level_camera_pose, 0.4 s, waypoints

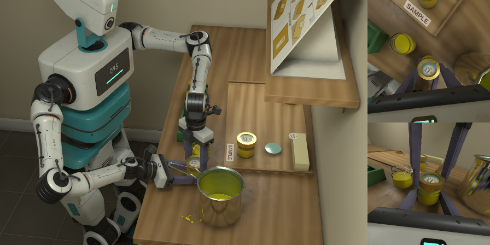R 32 1268 1335, 90 34 27, 28 0 -96, 65. L 30 1216 1334, 0 100 0, 64 0 -77, 70. Base. Camera 1290, -1 61 79, 100 1 0
R508817584590534527528500404065 L507804583500600500564500423070 B500500500

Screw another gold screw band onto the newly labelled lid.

R508817584590534527529500404054 L507804583500600500490500401061
